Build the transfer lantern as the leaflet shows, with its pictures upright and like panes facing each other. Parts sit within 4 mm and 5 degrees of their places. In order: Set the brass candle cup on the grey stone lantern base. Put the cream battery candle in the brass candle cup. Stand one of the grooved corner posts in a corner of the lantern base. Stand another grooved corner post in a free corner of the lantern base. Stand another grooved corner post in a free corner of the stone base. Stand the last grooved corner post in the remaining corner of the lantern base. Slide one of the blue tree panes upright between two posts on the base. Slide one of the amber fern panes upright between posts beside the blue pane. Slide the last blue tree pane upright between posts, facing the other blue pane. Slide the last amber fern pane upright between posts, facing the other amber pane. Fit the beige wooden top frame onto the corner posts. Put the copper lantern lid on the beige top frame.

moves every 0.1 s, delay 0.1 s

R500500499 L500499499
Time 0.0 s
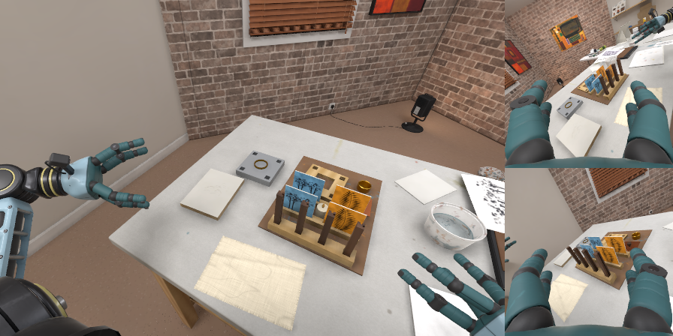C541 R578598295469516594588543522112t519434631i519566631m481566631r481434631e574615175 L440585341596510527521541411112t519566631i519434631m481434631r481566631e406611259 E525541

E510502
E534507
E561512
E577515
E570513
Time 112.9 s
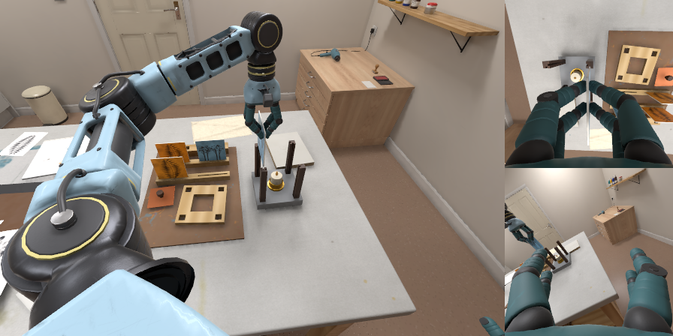C545 R596596265502516599590543491112t519434631i519566631m481566631r481434631e551613153 L507589372504599491401503488000t519505630i519493630m481493631r481506630e442556339 E545545

L500504497t500481488i500532477
L500504499498500499500
L499504502496500499500
L499505503496500499500
L499505503497500499500
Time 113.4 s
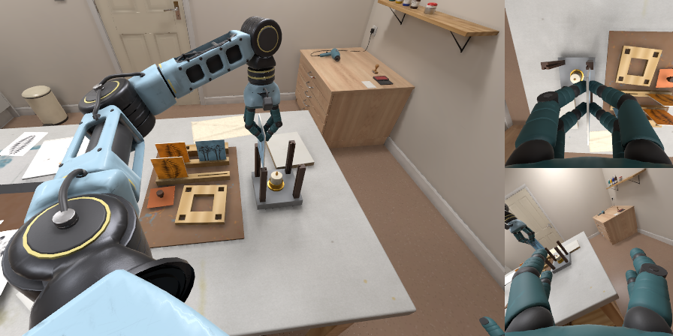C545 R596596265502516599590543491112t519434631i519566631m481566631r481434631e551613153 L507591372505599489401503488000t519505630i519493630m481493631r481506630e441557339 E545545

L499503502
L499501500499500500500
hold
hold
hold
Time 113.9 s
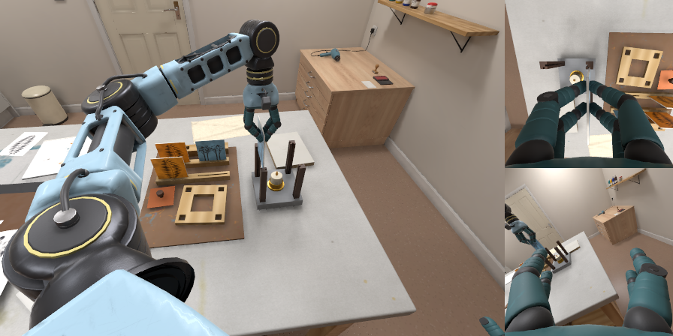C545 R596596265502516599590543491112t519434631i519566631m481566631r481434631e551613153 L506593373505599486401503488000t519505630i519493630m481493631r481506630e442557339 E545545

L500502499
L499507498
L499515498
L499523498
L500529499
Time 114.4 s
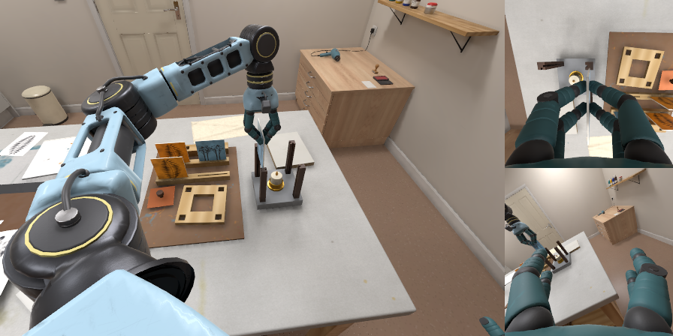C545 R596596265502516599590543491112t519434631i519566631m481566631r481434631e551613153 L506596373505599486401503488000t519505630i519493630m481493631r481506630e442558339 E545545

L500534499
L500535499
L499536499
L499536499
L499536498
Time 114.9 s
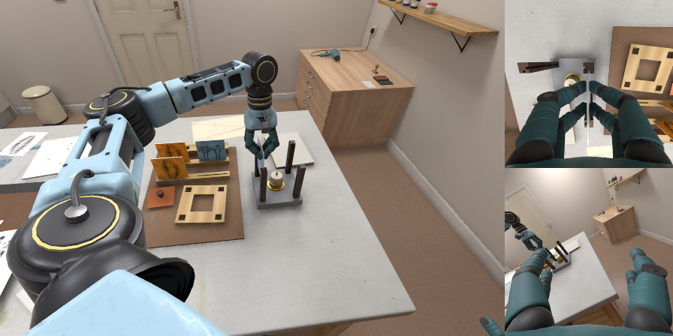C545 R596596265502516599590543491112t519434631i519566631m481566631r481434631e551613153 L506610373505599486401503488000t519505630i519493630m481493631r481506630e440561339 E545545

L499535498t500481490
L500532498
L500525499
L500517499
hold
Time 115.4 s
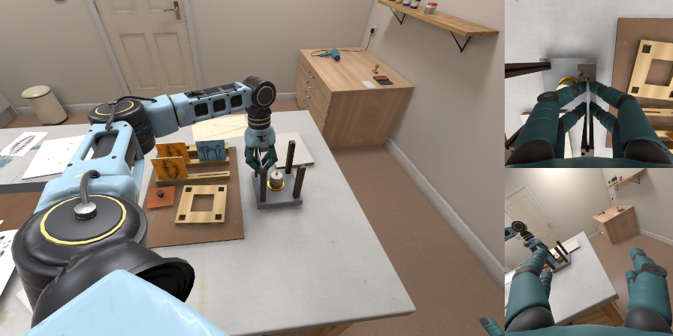C545 R596596265502516599590543491112t519434631i519566631m481566631r481434631e551613153 L506623373505599486401503488000t519505630i519493630m481493631r481506630e440565338 E545545

hold
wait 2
L499500499t500485492i499525484m499526483r499475484
Lt500495498i500509496m500510496r500491496
Lt500501500i500499500m500499500r500501500
Lt500503500i500497500m500497500r500503500
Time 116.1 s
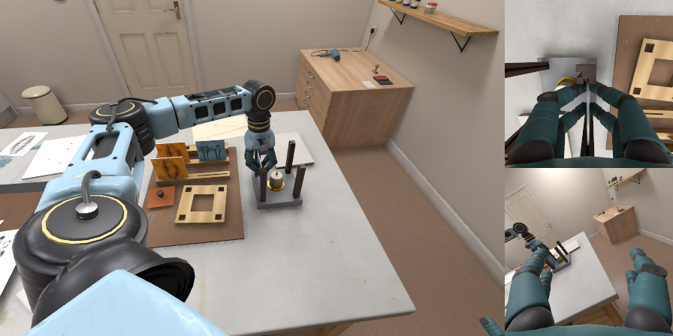C545 R596596265502516599590543491112t519434631i519566631m481566631r481434631e551613153 L506625373505599486401503488000t519506630i519492630m481493631r481506630e440566338 E545545

Lt500505500i500495500m500495500r500505500
Lt500509500i500492500m500492500r500508500
Lm500493500
Li500497500m500496500
L500498498
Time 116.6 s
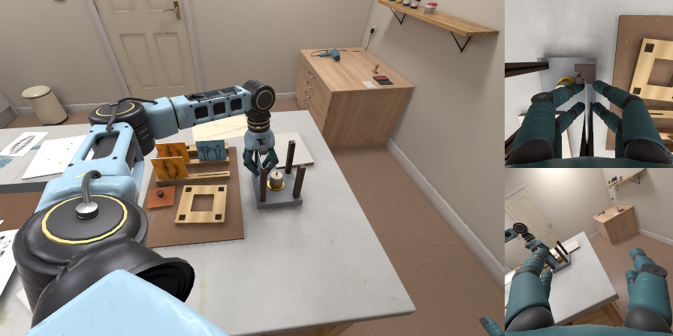C545 R596596265502516599590543491112t519434631i519566631m481566631r481434631e551613153 L506625373505599486401503488014t519514631i519485631m481486631r481514631e440566338 E545545

L500492498
L500484499
L499471499500499500500e499490501
L496461500500498500500t500501500i500499500m500499500r500501500e498487501
L489459504500493500500
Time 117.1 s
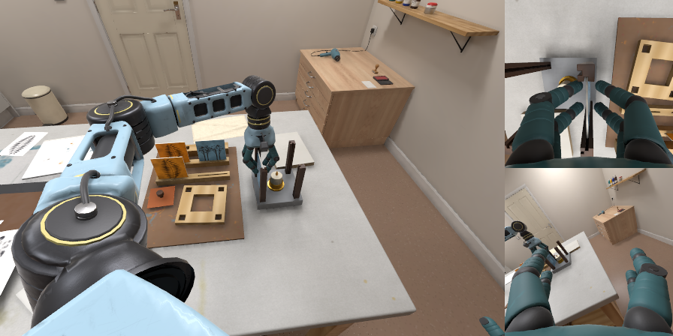C545 R596596265502516599590543491112t519434631i519566631m481566631r481434631e551613153 L506621373505599486401503488016t519516631i519484631m481484631r481516631e440564338 E545545

L479466508500487500500
L464478515500479501500
L451489520499471501500
L438495526499463501500
L429498530499458501500
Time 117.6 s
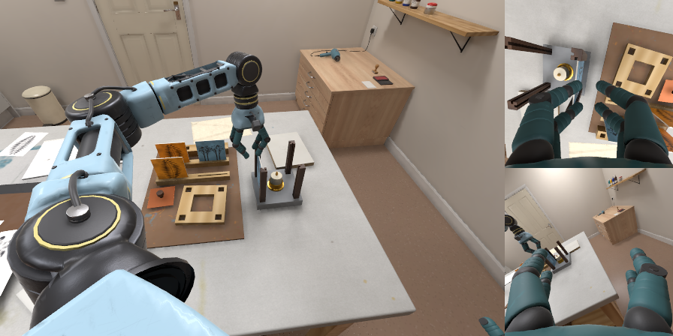C545 R596596265502516599590543491112t519434631i519566631m481566631r481434631e551613153 L497609378507599487405503468018t519517631i519483631m481483631r481517631e433560336 E545545

L423499532500455502500
L421499532500453502500
L421499532500453502500
L421499533500453501500
L423504533500454501500
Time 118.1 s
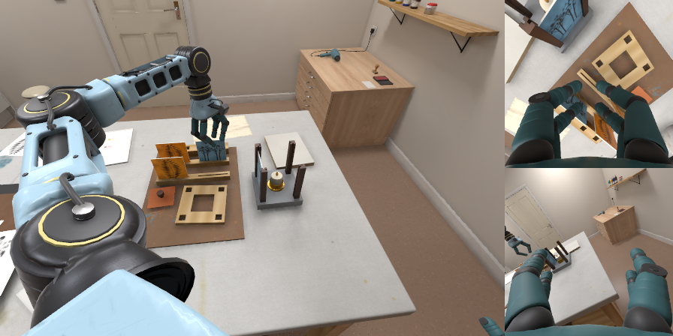C545 R596596265502516599590543491112t519434631i519566631m481566631r481434631e552613153 L468609391513599492441501419018t519517631i519483631m481483631r481517631e422557329 E545545

L426510531500455501500
L435520527500460501500
L445528522500467502500
L460528516501476502500
L474522510501485502500
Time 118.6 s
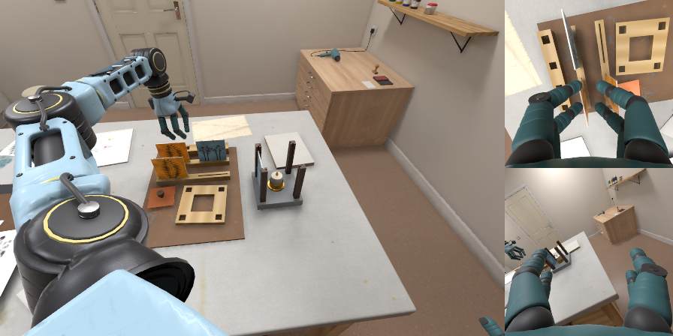C545 R596596265502516599590543491112t519434631i519566631m481566631r481434631e552613153 L440614403515599499496499400018t519517631i519483631m481483631r481517631e420557328 E545545

L486513505501491501500
L494506501
hold
L499500499
hold
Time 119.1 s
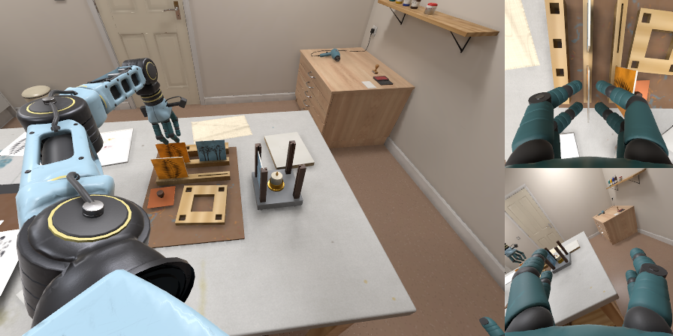C545 R596596265502516599590543491112t519434631i519566631m481566631r481434631e552613153 L433620406514599501511500401018t519517631i519483631m481483631r481517631e422558329 E545545

hold
hold
L500503498
L500509498
L500518498
L500524498t500496500i500504500m500505500r500495500
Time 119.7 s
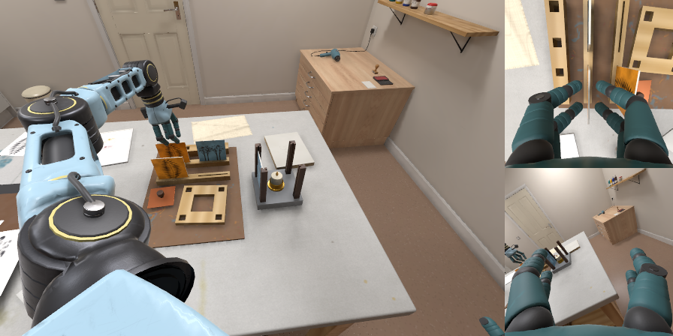C545 R596596265502516599590543491112t519434631i519566631m481566631r481434631e552613153 L432622406514599501511500401018t519517631i519483631m481483631r481517631e422559329 E545545

L500524499
L500519499i500504500m500505500
L500511499t500496500i500504500m500505500r500495500
Lt500496500i500504500m500505500r500495500
Lt500496500i500504500m500505500r500495500
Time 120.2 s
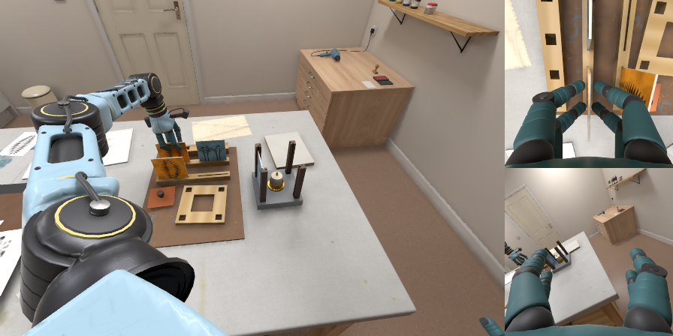C545 R596596265502516599590543491112t519434631i519566631m481566631r481434631e552613153 L433630406514599501511500401009t519512631i519488631m481489631r481511631e423561330 E545545

Lt500496500i500504500m500505500r500495500
Lt500496500i500504500m500502500r500495500
Lt500496501i500504501m500500499r500500499
Lt500499500i500501500m500504499r500497499
Lt500492496i500514493m500517492r500485492
Lt500484490i500526483m500529483r500472484
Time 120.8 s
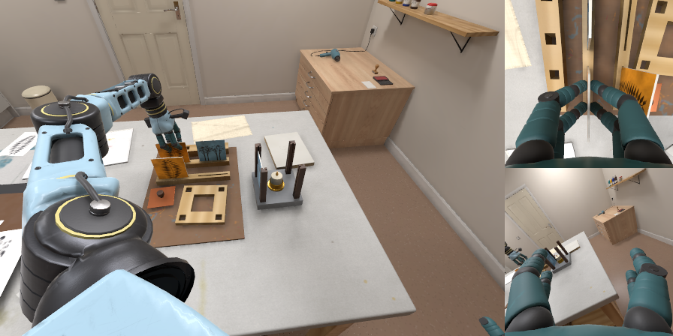C545 R596596265502516599590543491112t519434631i519566631m481566631r481434631e552613153 L432630406514599501511500401000t519508632i519491632m481491632r481508631e423561330 E545545

Lt500478486i500533476m500535475r500466476
L500495498
L500489498i500531478
L500476498t500480488
L500460499
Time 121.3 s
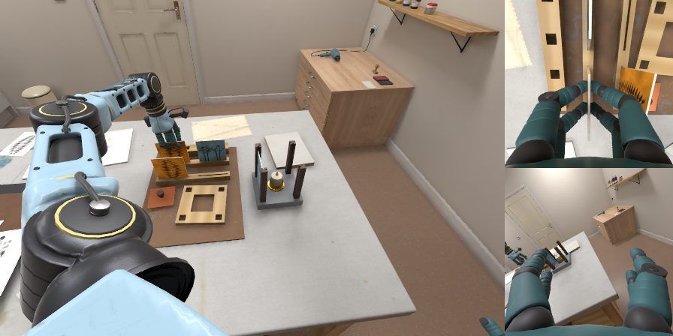C545 R596596265502516599590543491112t519434631i519566631m481566631r481434631e552613153 L432629406514599501511500401000t519506630i519494630m481494631r481506631e423561330 E545545

L503443498
L508430497
L517423496
L529421494
L544428492499499499500
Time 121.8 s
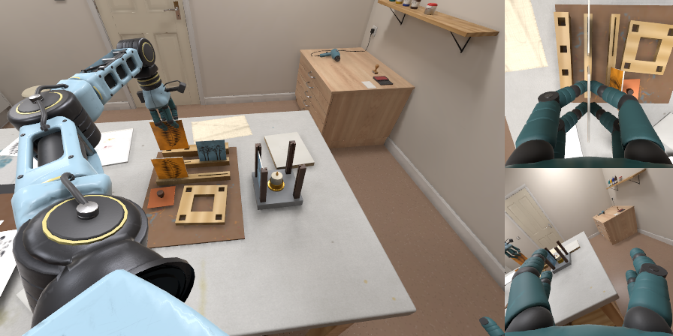C545 R596596265502516599590543491112t519434631i519566631m481566631r481434631e552613153 L436605406514599502511500401000t519506630i519494630m481494631r481506631e421556329 E545545

L559439489
Re500501500 L570456487e518494511
L578472486499500498500
L581485485
L582493485500499498500
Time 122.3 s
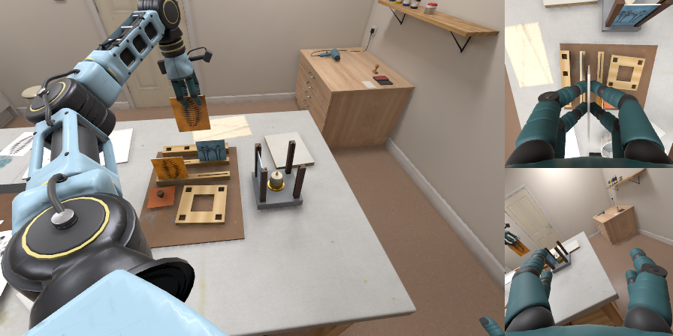C545 R596596265502516599590543491112t519434631i519566631m481566631r481434631e551613153 L460585402515599501512500401000t519506630i519494630m481494631r481506631e426554332 E545545

L583497485500499498500
L583499485
L583499485499500497500
L583499485
L578499485
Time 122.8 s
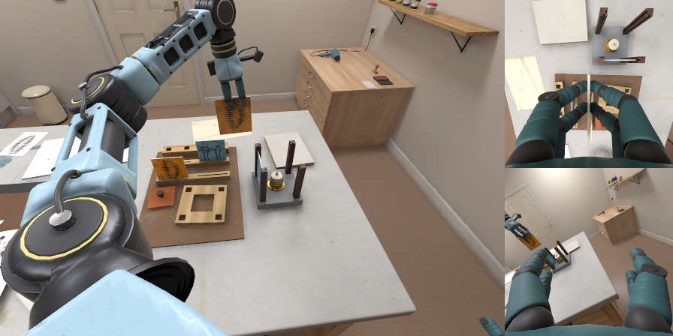C545 R596596265502516599590543491112t519434631i519566631m481566631r481434631e551613153 L493584397517599501513499401000t519506630i519494630m481494631r481506631e438555338 E545545

L571499486500499498500
L558500488
L544502491
L528505494
L515509496
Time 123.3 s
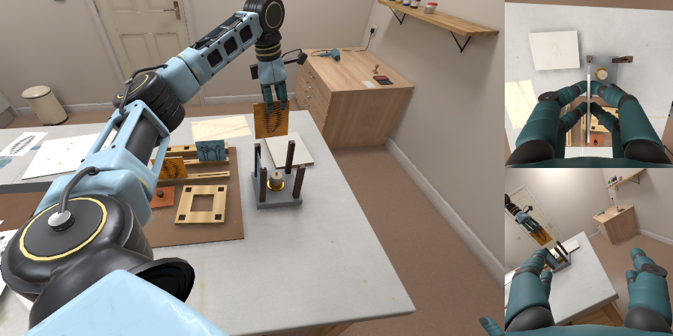C545 R596596265502516599590543491112t519434631i519566631m481566631r481434631e551613153 L517584393518598500513498401000t519506630i519494630m481494631r481506631e454555342 E545545

L506509498
L502507498
hold
hold
hold
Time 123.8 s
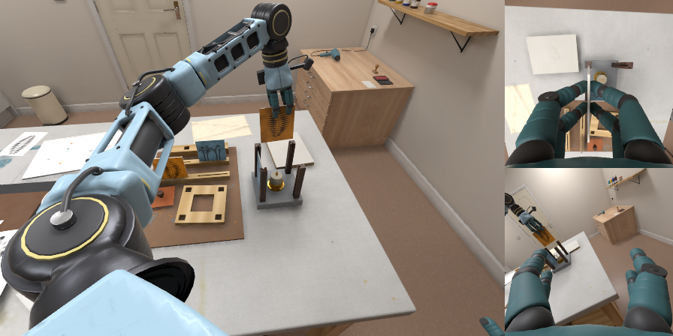C545 R596596265502516599590543491112t519434631i519566631m481566631r481434631e551613153 L520587392519598501513498401000t519506630i519494630m481494631r481506631e457556342 E545545

hold
L499500499
L499503498501500500500
L499505498502500501500e496499500
L499506498
L499505498
L498505498
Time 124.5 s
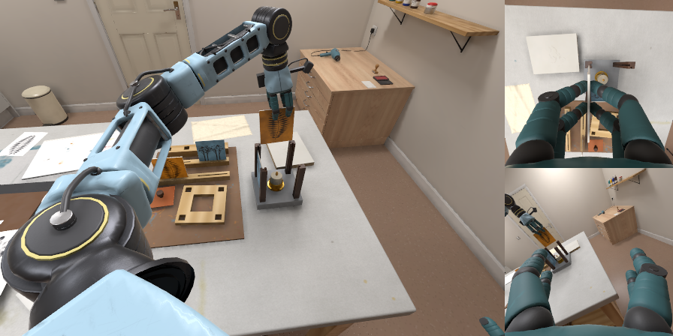C545 R596596265502516599590543491112t519434631i519566631m481566631r481434631e551613153 L520589392518598502513500401000t519506630i519494630m481494631r481506631e456556342 E545545

L497505498
L498504499500500501500
L500504499500500503500
L503504499500500504500
L504505499500500504500
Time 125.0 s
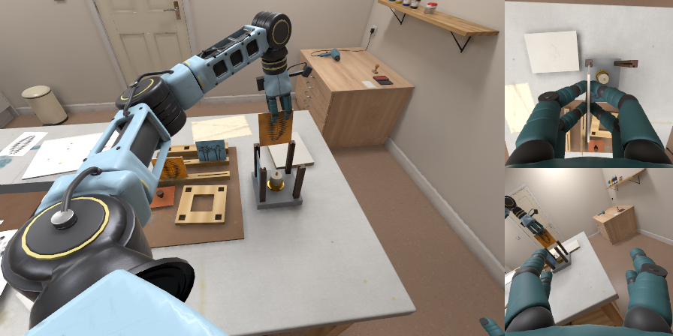C545 R596596265502516599590543491112t519434631i519566631m481566631r481434631e551613153 L520592392516599502513500401000t519506630i519494630m481494631r481506631e455557342 E545545

L504505499500500504500i500531477
L502504499
hold
hold
hold
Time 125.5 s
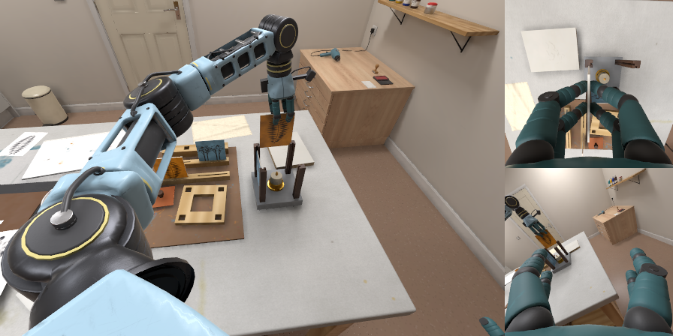C545 R596596265502516599590543491112t519434631i519566631m481566631r481434631e551613153 L521593392512599502513500401000t519506630i519494630m481494631r481506631e458557342 E545545

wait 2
L500502499
L500507499
L500515498
L499523498
L499529498
L499533499
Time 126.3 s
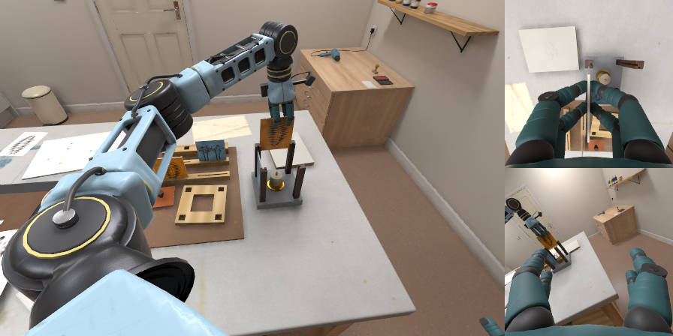C545 R596596265502516599590543491112t519434631i519566631m481566631r481434631e551613153 L521597392512599502513500401000t519506630i519494630m481494631r481506631e458559342 E545545

L499535499
L500536499
L500537498
L500536498
L499535498
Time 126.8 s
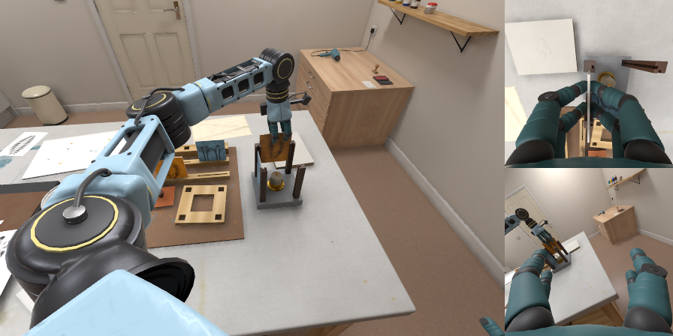C545 R596596265502516599590543491112t519434631i519566631m481566631r481434631e551613153 L521612392512599502513500401000t519506630i519494630m481494631r481506631e457564341 E545545

L499531498
L499525499
L500517499
L500509499
hold
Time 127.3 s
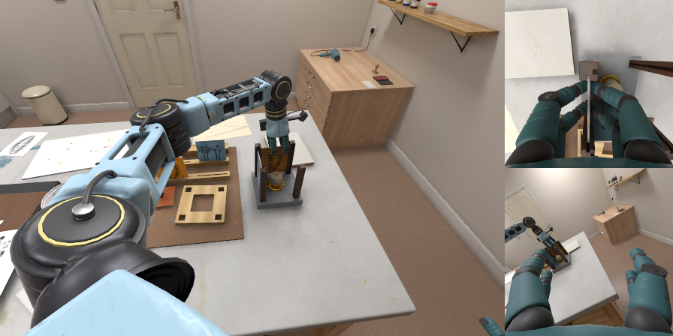C545 R596596265502516599590543491112t519434631i519566631m481566631r481434631e551613153 L521624392512599502513500401000t519506630i519494630m481494631r481506631e457568341 E545545

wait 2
L499500499t500490495i500518490m500519490r500482490
Lt500499500i500499500m500501500r500501500
Lt500502500i500498500m500498500r500502500
Lt500504500i500496500m500496500r500504500
Lt500508500i500493500m500491499r500508500
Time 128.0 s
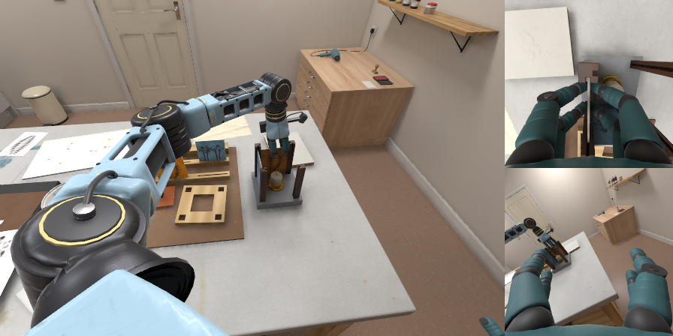C545 R596596265502516599590543491112t519434631i519566631m481566631r481434631e551613153 L521625392512599502513500401000t519508630i519491631m481492632r481508631e457569341 E545545

Lt500509500i500492500m500491499r500509500
Lt500505501i500495501m500494500r500506500
Lm500498500
L500495498
L500488499e500493501
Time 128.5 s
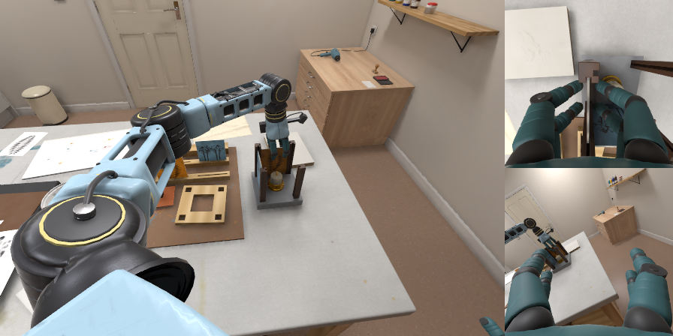C545 R596596265502516599590543491112t519434631i519566631m481566631r481434631e551613153 L521625392512599502513500401016t519516631i519484631m481483631r481516631e456569341 E545545

L499476499
L497461500
L491452501t500501500i500499500m500499500
L481453504
L466463509500501500500
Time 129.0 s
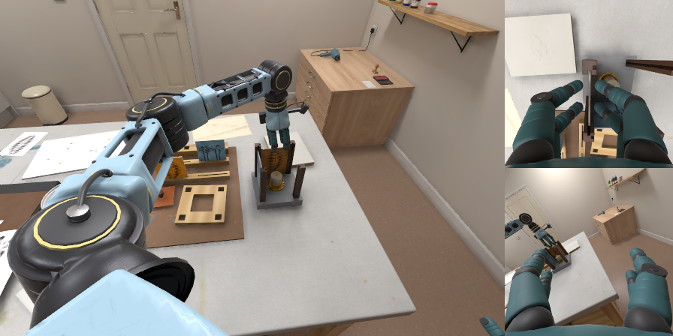C545 R596596265502516599590543491112t519434631i519566631m481566631r481434631e551613153 L520615393513599502513501401016t519516631i519484631m481484631r481516631e455565341 E545545

L451478514
L437489520
L426496523499501500500
L419503525
L417511524500501499500
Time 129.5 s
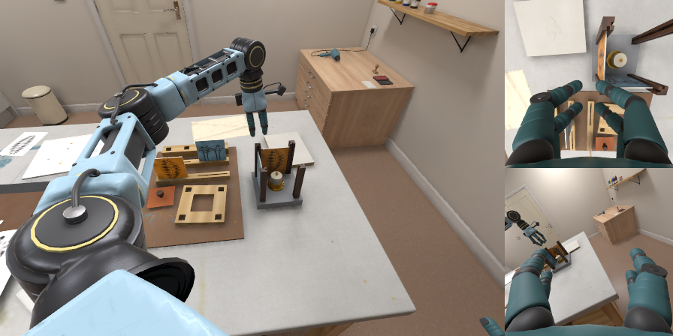C545 R596596265502516599590543491112t519434631i519566631m481566631r481434631e551613153 L501606399513599502512500401017t519517631i519483632m481483631r481516631e445561340 E545545

L423522522500501500500
L433532520
L448535515500501500500
L463530510
L477520505
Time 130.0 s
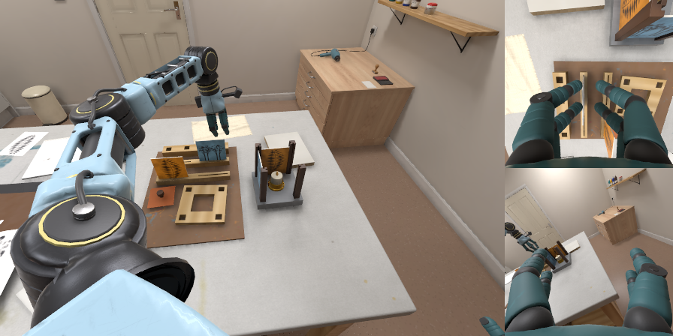C545 R596596265502516599590543491112t519434631i519566631m481566631r481434631e552613153 L472615408514599501511499401017t519517631i519483632m481483631r481516631e436562337 E545545

L488510502
L495504500
hold
hold
hold
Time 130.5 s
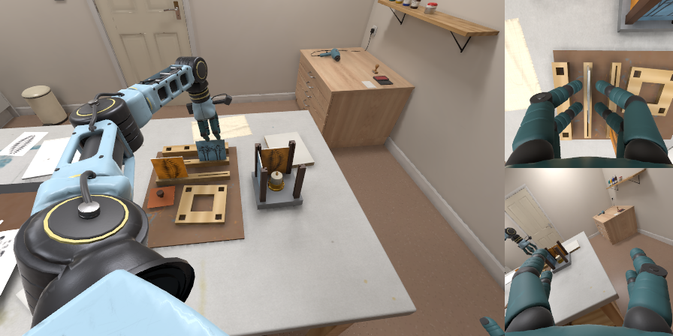C545 R596596265502516599590543491112t519434631i519566631m481566631r481434631e551613153 L466620410514599501510499401017t519517631i519483632m481483631r481516631e435563336 E545545

hold
L499503497e498497499
L499508495
L499517496
L499523497t500495500i500506500m500505500r500495500
L500523498
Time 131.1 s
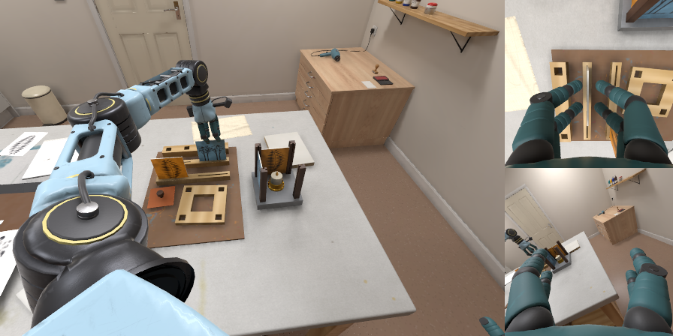C545 R596596265502516599590543491112t519434631i519566631m481566631r481434631e551613153 L466623409514599501510500401017t519517631i519483632m481483631r481516631e434563336 E545545

L500519498t500495500i500506500m500505500r500495500
L500511498t500495500i500506500m500505500r500495500
Lt500495500i500506500m500505500r500495500
Lt500495500i500506500m500505500r500495500
Lt500495500i500501499m500505500r500495500
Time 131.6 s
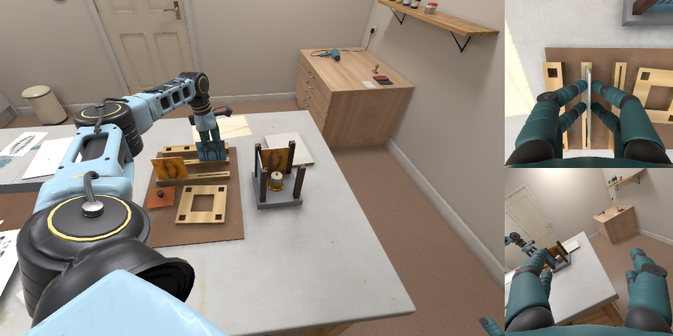C545 R596596265502516599590543491112t519434631i519566631m481566631r481434631e551613153 L466630409514599501510499401002t519509631i519491632m481489631r481510631e435565336 E545545

Lt500499500i500503499m500501500r500497500
Lt500491495i500516492m500514493r500487493
Lt500483490i500529483m500526484r500475485
Lt500477485i500536474m500534476r500467476
Lr500469477
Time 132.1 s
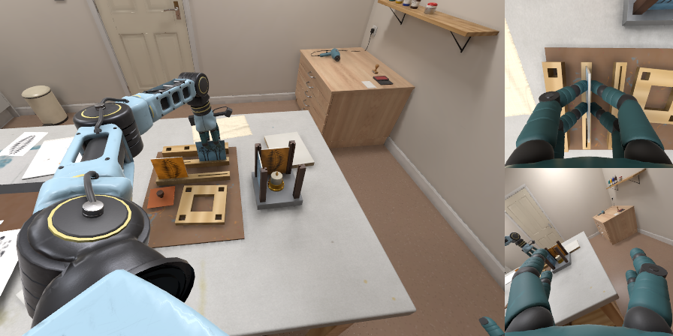C545 R596596265502516599590543491112t519434631i519566631m481566631r481434631e551613153 L466630409514599501510500401000t519506631i519493631m481493631r481506631e435565336 E545545

Lm500532478
L500495498t500479487i500534476
L500490499
L501478498
L502463498500501500500
L508447495500505500500
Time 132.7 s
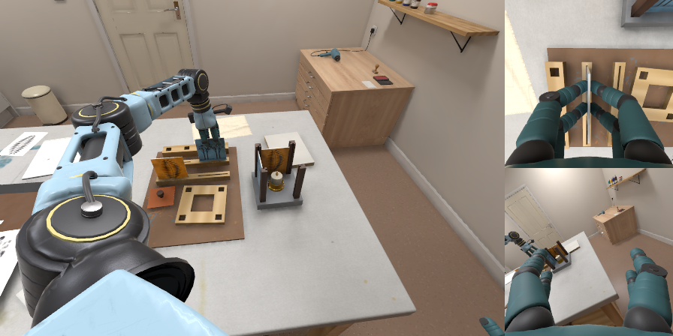C545 R596596265502516599590543491112t519434631i519566631m481566631r481434631e551613153 L466627409514599501510500401000t519506630i519493631m481493630r481506630e435565336 E545545

L516434491500510500500
L527428486499517501500
L537427481499523501500
L547432476499529501500
L555440472499535501500e527485511
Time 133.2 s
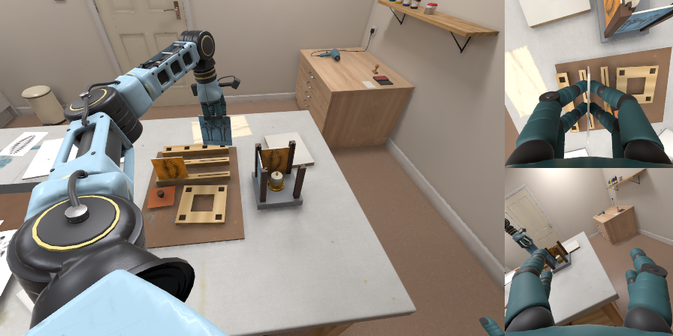C545 R596596265502516599590543491112t519434631i519566631m481566631r481434631e551613153 L475601405513599499492500400000t519506630i519493631m481493630r481505630e435559337 E545545

L563451468500540502500e534486510
L568464465500544502500e539489511
L572477463500546502500e540493508
L572488463500547502500
L572495463500547502500
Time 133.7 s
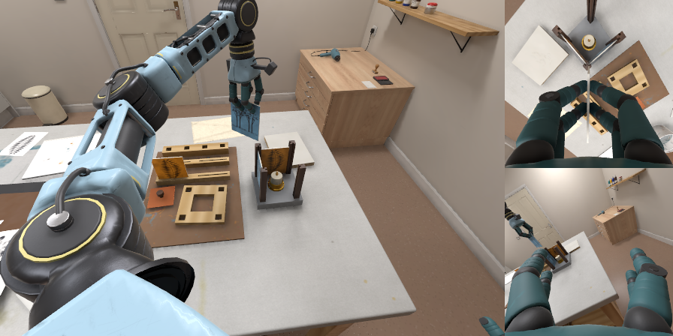C545 R596596265502516599590543491112t519434631i519566631m481566631r481434631e551613153 L500585393508599492439499420000t519506630i519493631m481493630r481505630e447554341 E545545

L570498464500547501500
L565499466500544501500
L558499470500539500500
L547501475501532500500
L535503481501524500500
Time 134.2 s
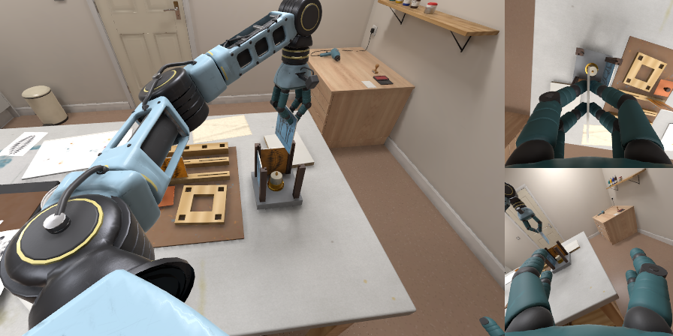C545 R596596265502516599590543491112t519434631i519566631m481566631r481434631e551613153 L526584380500599490405497470000t519506630i519493631m481493630r481505630e466553342 E545545

L522506487501516500500
L511509493
L504509497
hold
L499503499
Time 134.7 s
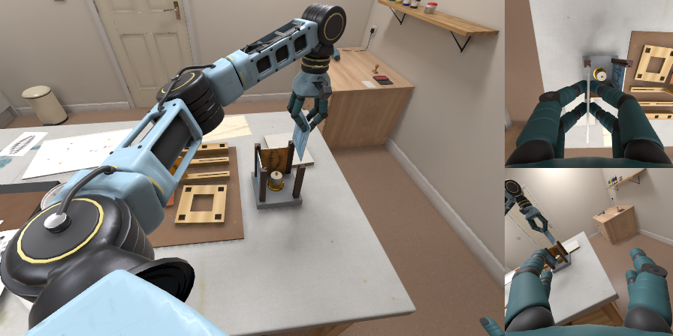C545 R596596265502516599590543491112t519434631i519566631m481566631r481434631e551613153 L534587376498600491401497488000t519506630i519493631m481493630r481505630e473554341 E545545

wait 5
Lt500480488i500535475m500532477
L499500499
hold
hold
L498500499500500499500
L498502500501499498500
L498505500501499497500
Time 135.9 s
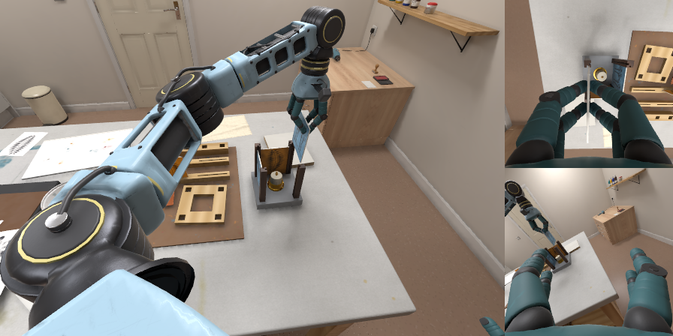C545 R596596265502516599590543491112t519434631i519566631m481566631r481434631e551613153 L534588376499600491401497487000t519506630i519493631m481493630r481505630e473555341 E545545

L498506500501499497500
L499506499
L499505498
L499505497
L499504498499500499500
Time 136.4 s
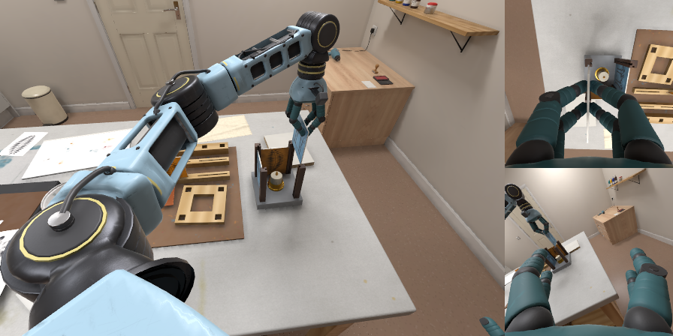C545 R596596265502516599590543491112t519434631i519566631m481566631r481434631e551613153 L534590376502600492401501486000t519506630i519493631m481493630r481505630e470556342 E545545

L499504500497500499500
L499504502496500499500
L499505503496500500500
L500499499500500500500
hold
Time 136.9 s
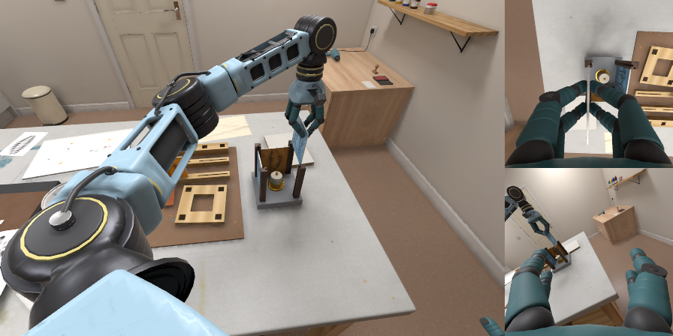C545 R596596265502516599590543491112t519434631i519566631m481566631r481434631e551613154 L534592377503599489401501486000t519506630i519493631m481493630r481505630e471557342 E545545

L499499498
hold
hold
hold
L500497499499500500500
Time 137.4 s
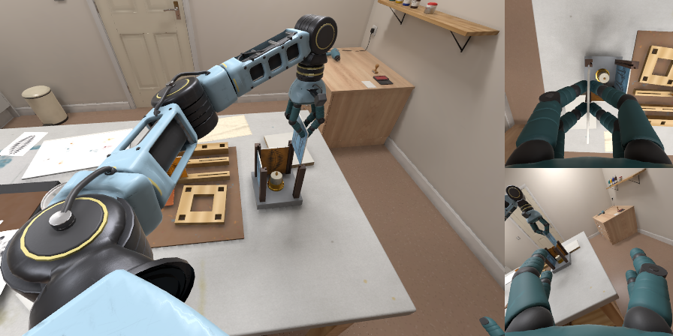C545 R596596265502516599590543491112t519434631i519566631m481566631r481434631e551613153 L534591376503599490401501486000t519506630i519493631m481493630r481506630e470557342 E545545

L500493499
L500490499500500500500
L500489498501500500500
L500491498502500501500
hold
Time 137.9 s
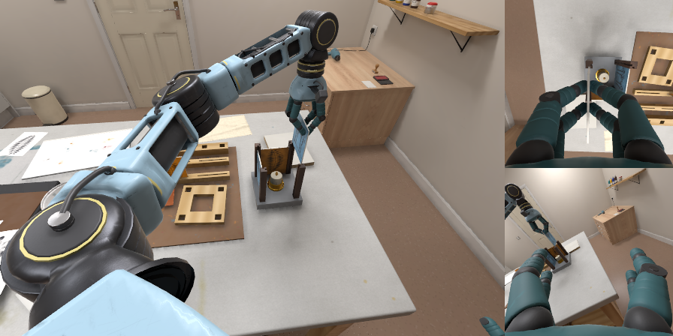C545 R596596265502516599590543491112t519434631i519566631m481566631r481434631e551613153 L534589376503599490401501486000t519506630i519493631m481493630r481506630e471556341 E545545

hold
hold
L499499499
hold
hold
L499500499
